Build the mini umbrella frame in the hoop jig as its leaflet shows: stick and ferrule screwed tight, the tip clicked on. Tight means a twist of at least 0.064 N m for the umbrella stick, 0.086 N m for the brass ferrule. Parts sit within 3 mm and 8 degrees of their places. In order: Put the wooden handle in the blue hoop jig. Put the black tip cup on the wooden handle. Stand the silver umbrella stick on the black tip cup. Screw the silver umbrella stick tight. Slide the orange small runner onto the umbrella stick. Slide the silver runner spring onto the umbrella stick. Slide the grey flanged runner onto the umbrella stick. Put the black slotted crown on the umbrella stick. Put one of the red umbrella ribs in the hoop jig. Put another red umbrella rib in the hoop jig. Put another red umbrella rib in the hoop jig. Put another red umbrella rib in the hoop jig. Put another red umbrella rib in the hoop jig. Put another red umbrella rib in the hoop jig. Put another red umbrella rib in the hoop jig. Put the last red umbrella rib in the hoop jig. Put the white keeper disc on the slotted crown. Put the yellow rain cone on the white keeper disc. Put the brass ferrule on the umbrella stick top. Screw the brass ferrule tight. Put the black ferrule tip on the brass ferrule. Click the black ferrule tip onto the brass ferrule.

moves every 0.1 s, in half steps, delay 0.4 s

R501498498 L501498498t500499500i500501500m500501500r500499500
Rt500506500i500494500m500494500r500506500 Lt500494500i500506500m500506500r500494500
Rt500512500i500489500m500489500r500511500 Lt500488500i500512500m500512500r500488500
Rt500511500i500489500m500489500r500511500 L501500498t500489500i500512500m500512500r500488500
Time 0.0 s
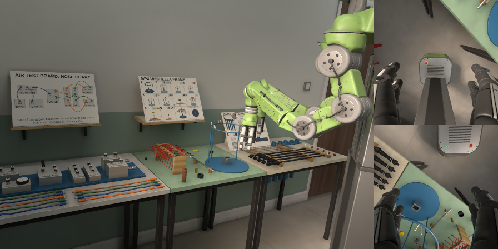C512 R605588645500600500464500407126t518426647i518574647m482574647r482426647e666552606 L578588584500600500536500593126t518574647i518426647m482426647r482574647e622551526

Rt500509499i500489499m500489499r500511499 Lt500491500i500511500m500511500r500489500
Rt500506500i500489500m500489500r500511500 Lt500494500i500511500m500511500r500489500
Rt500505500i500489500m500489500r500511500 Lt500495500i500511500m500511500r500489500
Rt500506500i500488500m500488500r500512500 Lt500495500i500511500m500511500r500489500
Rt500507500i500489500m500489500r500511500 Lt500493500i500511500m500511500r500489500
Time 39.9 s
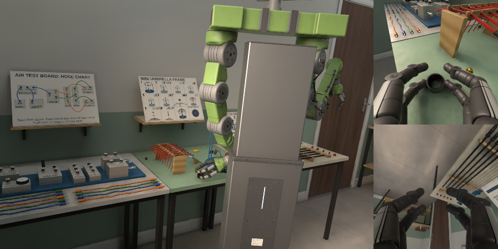C512 R715545665531588534416509554040t518472647i518527646m482527646r482473646e658545605 L529647631412547500500500600027t518521647i518478647m482476647r482524648e543568589

L505466509498504504500
L510454522495510507500r500493498
L525456546491522512500m500508498r500492498
L535466568485532518500m500508497r500492497
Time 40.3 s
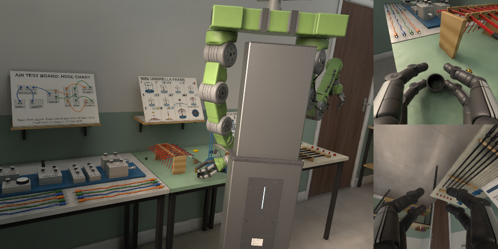C512 R715545665531588534416509554040t518472647i518527646m482527646r482473646e658545605 L529646631412547500500500600027t518521647i518478647m482477647r482524647e543568588

L545472585481538523500
L548476590480542526500m500509497r500491497
L548474590481544523500
L544470588481544518500
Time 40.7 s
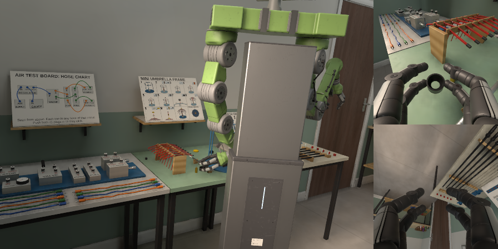C512 R715545665532588534416509554040t518472647i518527646m482527646r482473646e658545605 L533637638410542508511505599027t518521647i518478647m482477647r482524647e544566589

L539462586480544514500r500491498
L537456583482544508500m500510497r500490498
L538460573487546501500
L545468562490548492500
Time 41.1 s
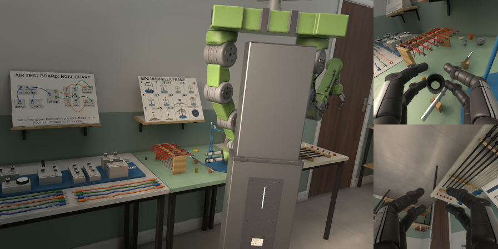C512 R715545666531589534416509554040t518472647i518527646m482527646r482473646e658545605 L543632658409529530537524590027t518521647i518478647m482477647r482523646e556563599

L554482549496550481500m500511497r500489497
L561494541501550474500
L565502536504550467500
L564504534503550466500
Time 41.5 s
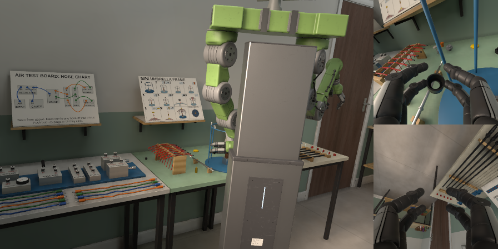C512 R715545665531588534416509554040t518472647i518527646m482527646r482473646e658545605 L552624676421530554562536570027t518521647i518478647m482477647r482523647e555562599

L563504533503550466500m500512497r500488497
L560504532504548467500
L546502524503538473500
L530502515502526480500
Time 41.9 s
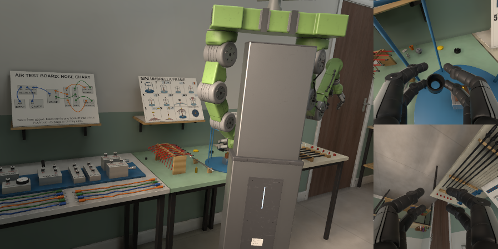C512 R715545665531588534416509554040t518472647i518527646m482527646r482473646e658545605 L566623686451542576587522544027t518521647i518478647m482477647r482523647e547564591

L515500505503514489500m500513496r500487496
hold
hold
hold
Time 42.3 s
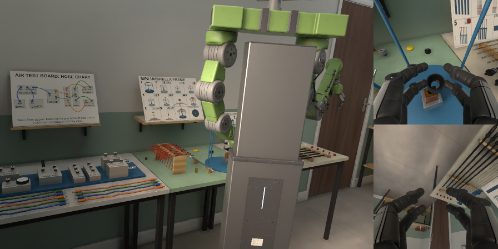C512 R715545665531588534416509554040t518472647i518527646m482527646r482473646e658545605 L578624692481547586598505519027t518521647i518478647m482477647r482523647e541565586

Lm500514496r500487496
hold
L494500494r500486496
L488500491
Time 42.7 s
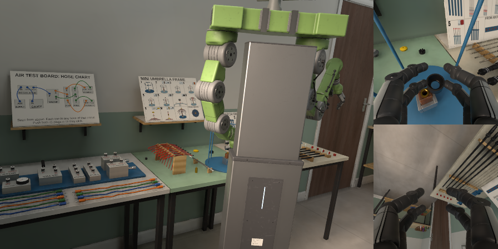C512 R715545665531588534416509554040t518472647i518527646m482527646r482473646e658545605 L580624693489547588599501513027t518521647i518478647m482477647r482523647e539565585

L480502486m500515496
L475502482
L477506481
L486506488500500500500m500515495r500485495
L493508495
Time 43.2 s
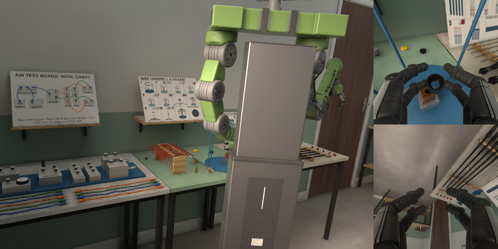C512 R715545665531588534416509554040t518472647i518527646m482527646r482473646e658545605 L579625692489547588599500513027t518521647i518478647m482477647r482523647e538565584

L496510498m500516495
L499508498
L499506498
Lr500484495
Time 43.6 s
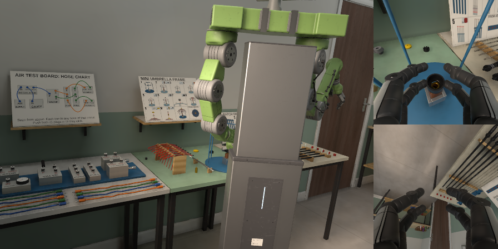C512 R715545665531588534416509554040t518472647i518527646m482527646r482473646e658545605 L575626689489547588599500513027t518521647i518478647m482477647r482523647e536565581

Lm500516494
Lm500517494
hold
hold
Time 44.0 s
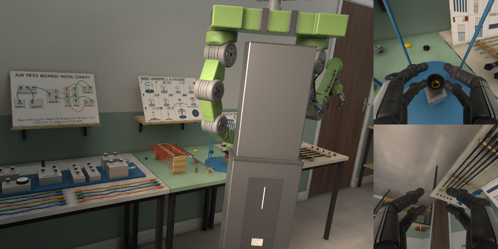C512 R715545665531588534416509554040t518472647i518527646m482527646r482473646e658545605 L575628689489547588599501513027t518521647i518478647m482477647r482523647e536566582

Lt500506500i500495500m500511495r500489496
Lt500511500i500489500m500505496r500496497
Lm500502497r500498497
Lt500506500m500501498r500500498
Lm500499499r500501499
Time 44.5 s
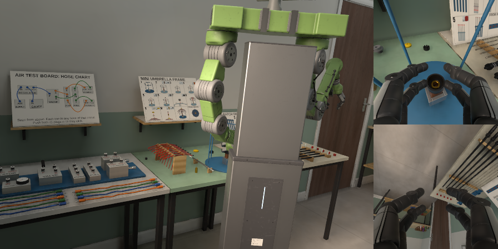C512 R715545665531588534416509554040t518472647i518527646m482527646r482473646e658545605 L575628689489547588599501513028t518522647i518478647m482477647r482523647e536566582

Lm500498499r500502499
Lm500496500r500503500
Lm500494501r500505501
Lm500493502r500506502
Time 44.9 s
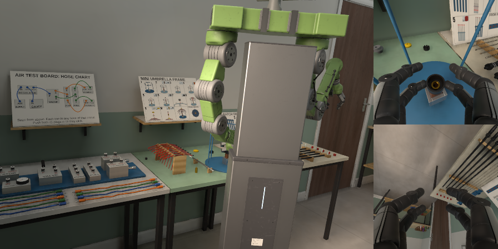C512 R715545665531588534416509554040t518472647i518527646m482527646r482473646e658545605 L575628689489547588599501513048t518532647i518468647m482476645r482525645e536566582

Lr500505502
L499498494
L499500487
L501500474m500499501r500501500
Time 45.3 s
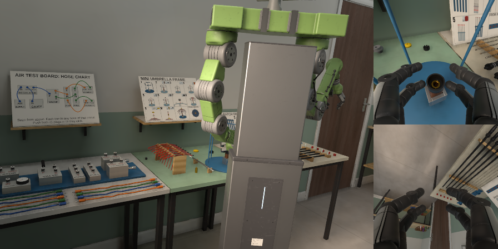C512 R715545665531588534416509554040t518472647i518527646m482527646r482473646e658545605 L575628689489547588599501513049t518532647i518467647m482471645r482528645e536566582

L502502460
L492504451496496500500
L474510448488486503500
L450514455478476506500
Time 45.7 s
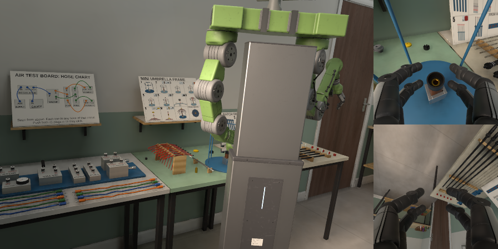C512 R715545665531588534416509554040t518472647i518527646m482527646r482473646e658545605 L575628688489547588599501513049t518532647i518467647m482468646r482532647e535566581

L427520459470468508500
L422520467466466506500t500494500i500506500m500506500r500494500
L435514476472472503500t500488500i500512500m500512500r500489500
L447510480475478501500t500488500i500512500m500513500r500488500
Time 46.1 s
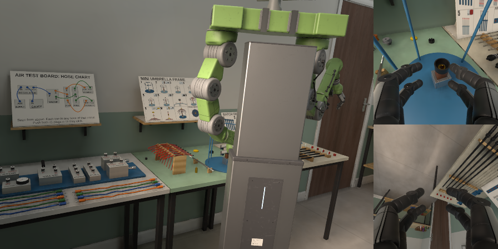C512 R715545665531588534416509554040t518472647i518527646m482527646r482473646e658545605 L572629677483552584598503519049t518533647i518467647m482467647r482533647e532565577

L449508481477480500500t500497499i500504499m500504499r500496499
L439508480473480497500t500493498i500511497m500511497r500489497
L419510476465478495500t500498500i500503500m500503500r500497500
L408508482457480490500t500494499i500507499m500507499r500494499
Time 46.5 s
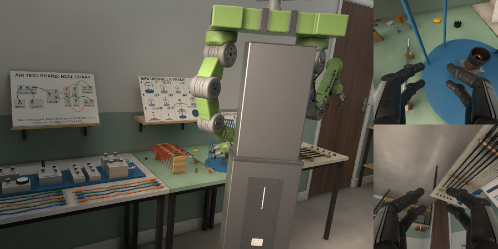C512 R715545665531588534416509554040t518472647i518527646m482527646r482473646e658545605 L557633671465567566592512537034t518525647i518474647m482474647r482526647e531563576

Re500502500 L409506500456484484500t500501501i500499501m500499501r500502501e520482526
L423502531460488475500r500501501
L439498566465492465500
L451494587470494460500
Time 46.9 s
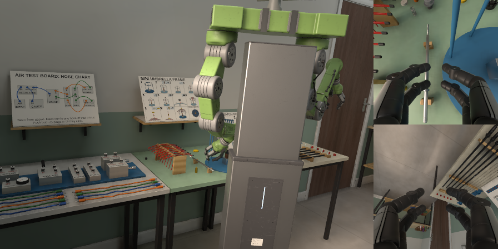C512 R715545665531588534416509554040t518472647i518527646m482527646r482473646e658545605 L543636666459581543587519546020t518518646i518482646m482482646r482518645e532562575

L456492595473494458500
L461494583477496465500
L471492561485498474500
L484494532491498484500
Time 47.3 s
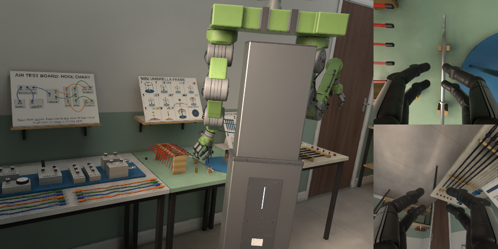C512 R715545665531588535416509554040t518472647i518527646m482527646r482473646e658545605 L528637674476596515587514548021t518519647i518482646m482482646r482519646e536559587

L493496511
hold
hold
hold
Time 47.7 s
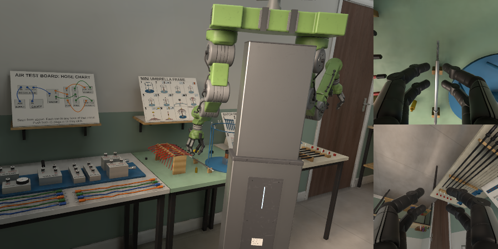C512 R715545666531588534416509554040t518472647i518527646m482527646r482473646e658545605 L523637689497600501587502549021t518519647i518482646m482482646r482519647e532553614

hold
hold
L500500500
hold
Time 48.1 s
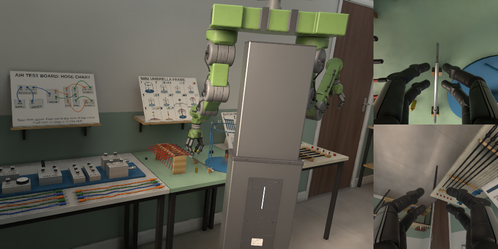C512 R715545665531588534416509554040t518472647i518527646m482527646r482473646e658545605 L522636690500600499587500549021t518519647i518482646m482482646r482519647e530552617

hold
L499498498
hold
hold
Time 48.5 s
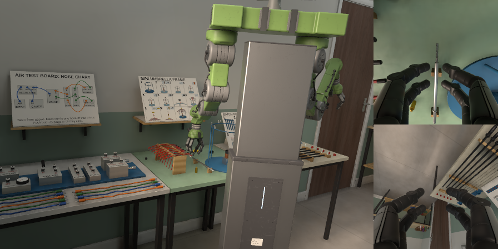C512 R715545665532588534416509554040t518472647i518527646m482527646r482473646e658545605 L522637690500600499587500549021t518519647i518482646m482482646r482519647e530552617

L497508502502500499500
L493516509
L492526514
L491532517
L494532510
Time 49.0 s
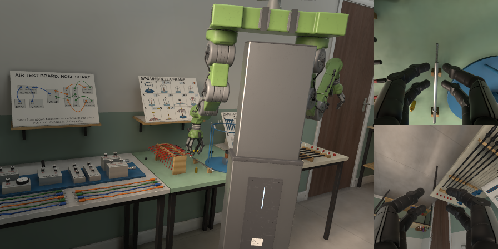C512 R715545665531588534416509554040t518472647i518527646m482527646r482473646e658545605 L522636690500600499587500549021t518519647i518482646m482482646r482519647e530552617

L498526504503500501500
L497518499
L498512497
L499504498
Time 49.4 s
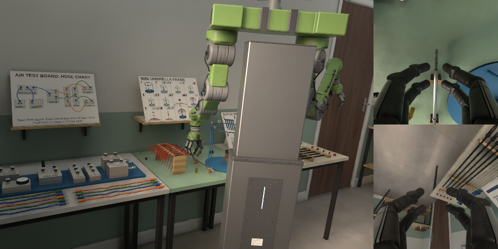C512 R715545665531588534416509554040t518472647i518527646m482527646r482473646e658545605 L521642693500600499587500549021t518519647i518482646m482482646r482519647e529552622

hold
hold
L499500498t500497500i500502500m500502500r500497500
Lt500495500i500504500m500504500r500495500
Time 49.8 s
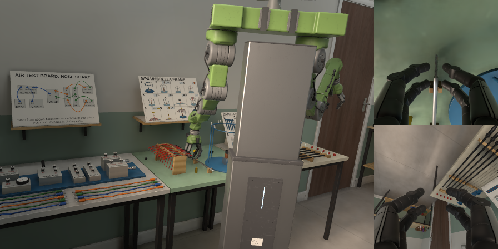C512 R715545665532588534416509554040t518472647i518527646m482527646r482473646e658545605 L520646694500600500587500549021t518519647i518482646m482482646r482519647e529552624

Lt500495500r500495500
Lt500495500i500504500m500504500r500495500
Lt500495500i500504500m500504500r500495500
Lt500495500i500504500m500504500r500495500
Lt500495500i500504500m500504500r500495500
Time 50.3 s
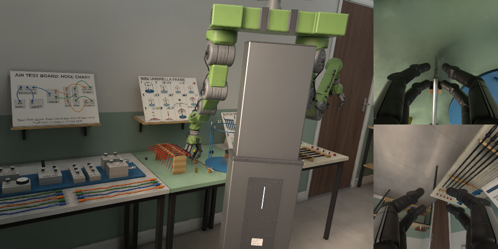C512 R715545665531588534416509554040t518472647i518527646m482527646r482473646e658545605 L520647694500600501587500549018t518517647i518483646m482483646r482517647e529552624

Lt500495500i500504500m500504500r500500499
Lt500500499i500504500m500499500
Lt500501499i500502500
L499500498t500493497i500506497m500508497r500490497
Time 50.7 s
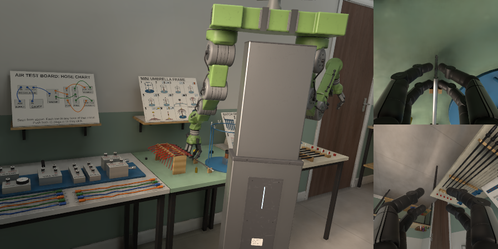C512 R715545665532588534416509554040t518472647i518527646m482527646r482473646e658545605 L520647694500600501587500549008t518511647i518487646m482487646r482512647e529552624

Lt500487495i500513494m500516493r500483494
Lt500484493i500518490m500521490r500478490
hold
Li500518491m500521490r500481491
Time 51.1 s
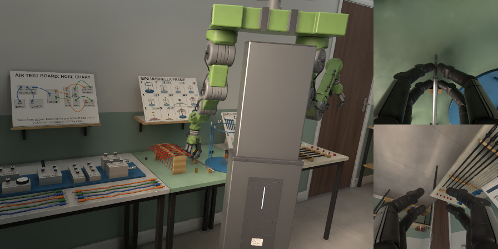C512 R715545665531588534416509554040t518472647i518527646m482527646r482473646e658545605 L520647694500600501587500549003t518510647i518491647m482488647r482512646e529552624

hold
hold
hold
hold
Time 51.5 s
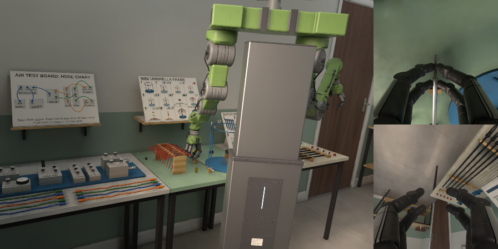C512 R715545665531588534416509554040t518472647i518527646m482527646r482473646e658545605 L520647694500600501587500549000t518507646i518492646m482489646r482509646e529552624

L499494498
L498486497
L501474495
L505464488
L513456474
L519450461
L517436462501502502500
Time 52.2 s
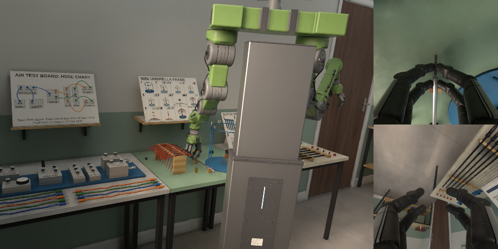C512 R715545665531588534416509554040t518472647i518527646m482527646r482473646e658545605 L520646694500600501587500549000t518507646i518492646m482490646r482510646e529552623

L512422472504504502500
L500408488506508503500
L492398502506508503500
L490392511506508503500
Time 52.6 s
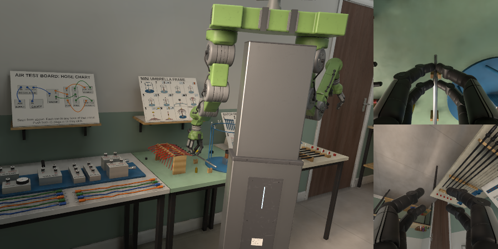C512 R715545665532588534416509554040t518472647i518527646m482527646r482473646e658545605 L523637689500600501587500549000t518507646i518492646m482490646r482510646e531553615

L492390510505506504500
L498388508
L504388507501498502500
L509388507502490503500
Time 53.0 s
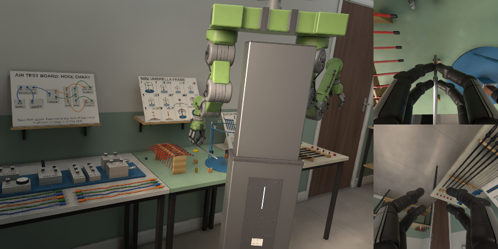C512 R715545665531588534416509554040t518472647i518527646m482527646r482473646e658545605 L523618687498600507589499545000t518507646i518492646m482490646r482510646e532551606

L509388507506484506500
L510388508514474512500
L507390508521466520500
L507390508526460524500e521486504
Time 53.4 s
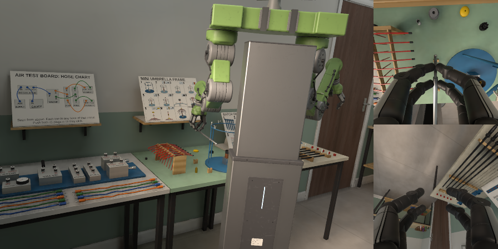C512 R715545665532588534416509554040t518472647i518527646m482527646r482473646e658545605 L523595689496599510590500544000t518507646i518492646m482490646r482510646e533544606

L511392507529458525500e522488510
L525408506530462527500e529492506
L540430505532470530500
L566468498533482536500
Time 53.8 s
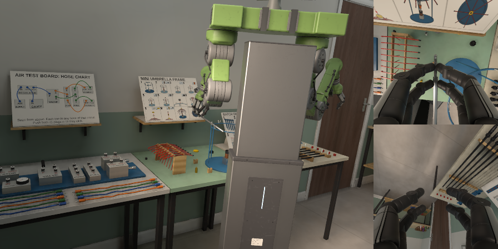C512 R715545665532588534416509554040t518472647i518527646m482527646r482473646e658545605 L525572691484597519581502559000t518507646i518492646m482490646r482510646e535537606

L589498494534494543500
L603516490536502546500
L610522489537504548500
L611528491536504546500
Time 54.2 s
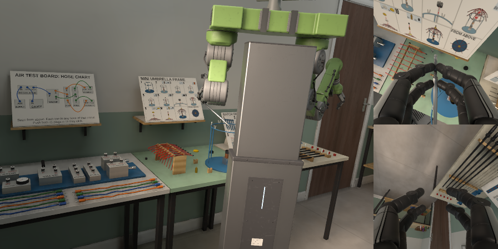C512 R715545665531588534416509554040t518472647i518527646m482527646r482473646e658545605 L529553693460586532562500578000t518507646i518492646m482490646r482510646e540536606

L604530492536504546500
L592536490532502544500t500488494
L575542486529502538500
L555546484525500531500
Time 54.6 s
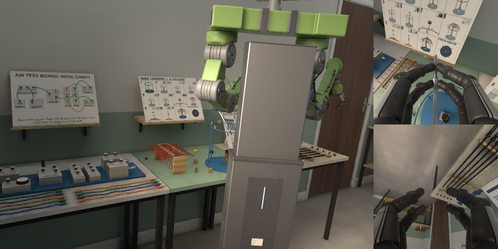C512 R715545665532588534416509554040t518472647i518527646m482527646r482473646e658545605 L549554692435558550561500579000t518507646i518492646m482490646r482510646e549544600

L539548484521500527500
L522540487517500520500
L513528490510500513500
L506514494
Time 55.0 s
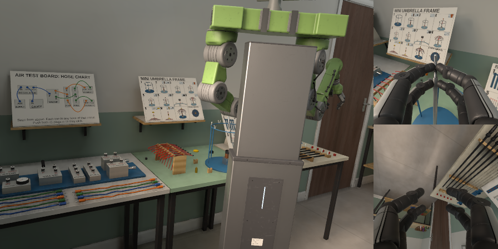C512 R715545665532588534416509554040t518472647i518527646m482527646r482473646e658545605 L569560690423521560562500579000t518507646i518492646m482490646r482510646e559548601

L501502497501500502500
hold
hold
hold
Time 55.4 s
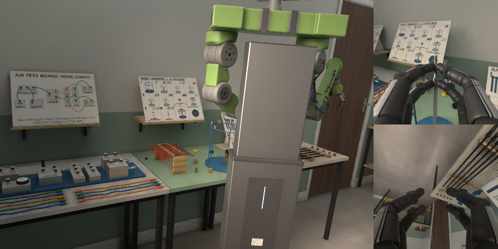C512 R715545665532588534416509554040t518472647i518527646m482527646r482473646e658545605 L575568688421501561561500579000t518507646i518492646m482490646r482510646e565550603

hold
L496498498
L495498496
hold
hold
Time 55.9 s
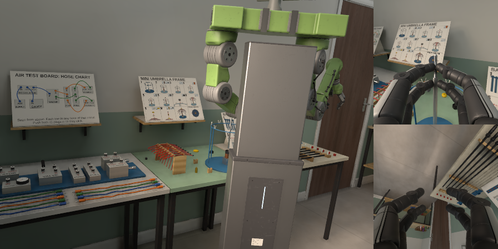C512 R715545665531588534416509554040t518472647i518527646m482527646r482473646e658545605 L576568688421500561561500579000t518507646i518492646m482490646r482510646e565550604

hold
L499502498
L501508497
L503516498
L503520498
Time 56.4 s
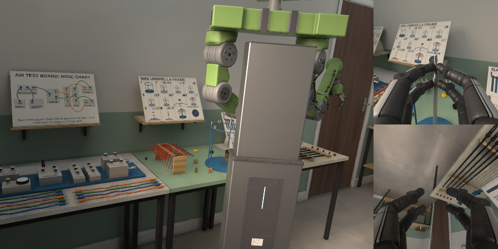C512 R715545665531588534416509554040t518472647i518527646m482527646r482473646e658545605 L575568688421500561561500579000t518507646i518492646m482490646r482510646e565550603

L502520499498500501500
L502520499
L501516497
L499512498
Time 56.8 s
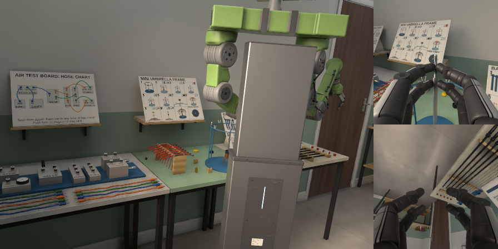C512 R715545665531588534416509554040t518472647i518527646m482527646r482473646e658545605 L576571688421500561561500579000t518507646i518492646m482490646r482510646e566550604

L498508497
L496506498
hold
L496506498
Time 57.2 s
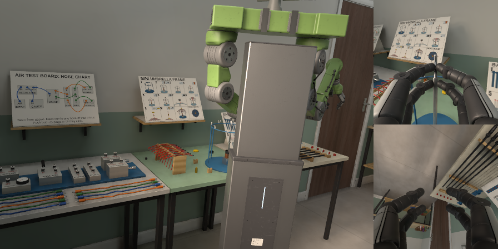C512 R715545665531588534416509554040t518472647i518527646m482527646r482473646e658545605 L577575688421500561561501579000t518507646i518492646m482490646r482510646e568551605

hold
hold
L496504498m500521489
L496502498
L496498498
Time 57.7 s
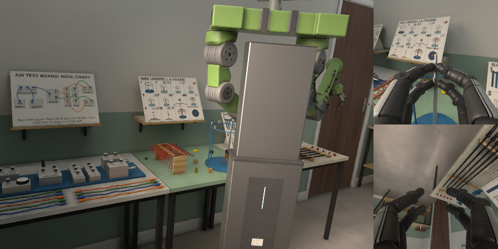C512 R715545665531588534416509554040t518472647i518527646m482527646r482473646e658545605 L577575688421500562562501579000t519507646i518492646m482490646r482510646e568551605

L495494499
hold
L495496499
L496502498
L496506498
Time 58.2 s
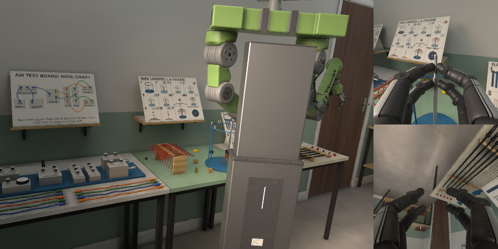C512 R715545665531588534416509554040t518472647i518527646m482527646r482473646e658545605 L577575688421500561561501579000t519507646i518492646m482490646r482510646e568551605

hold
L497504499
hold
hold
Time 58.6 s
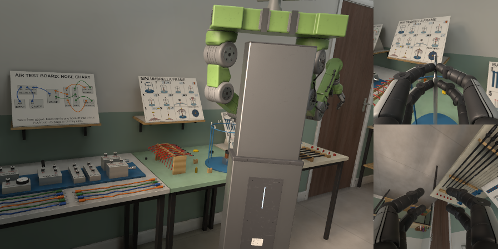C512 R715545665531588534416509554040t518472647i518527646m482527646r482473646e658545605 L577575688421500561561501579000t518507646i518492646m482490646r482510646e567551605

hold
L498500497
L498504497
L500508496
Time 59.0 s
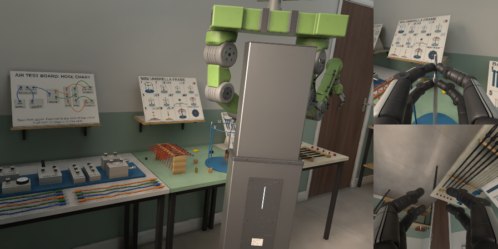C512 R715545665531588534416509554040t518472647i518527646m482527646r482473646e658545605 L576576688421500561561501579000t518507646i518492646m482490646r482510646e568551605

L501510497
L499510498
L497510499
L496506498
L498502497
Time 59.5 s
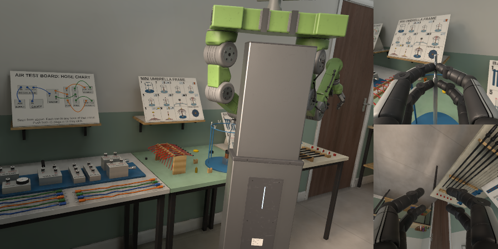C512 R715545665531588534416509554040t518472647i518527646m482527646r482473646e658545605 L577577688421500561561501579000t518507646i518492646m482490646r482510646e568551605

hold
L499500498
hold
hold
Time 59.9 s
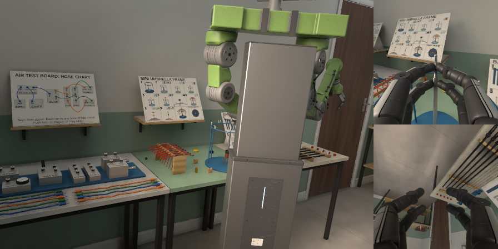C512 R715545665531588534416509554040t518472647i518527646m482527646r482473646e658545605 L577579688421500561561501579000t518507646i518492646m482490646r482510646e568551606

Lt500491496i500514493m500516492r500485493
Lt500497499i500505498m500506498r500495498
Lt500501500i500499500m500499500r500501500
Lt500501500m500499500r500501500
Lt500501500i500498500m500498500r500501500
Lt500502500i500498500m500498500r500502500
